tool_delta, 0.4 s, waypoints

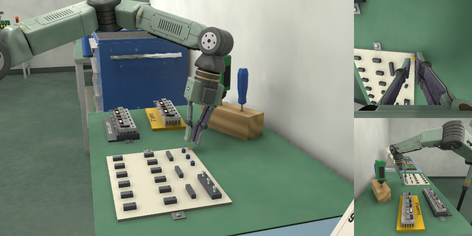R 37 328 879, -24 97 -6, 94 25 24, 12. Base. Camera 1130, 0 30 95, 100 1 0

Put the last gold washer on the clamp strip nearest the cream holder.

R499499518500500500500
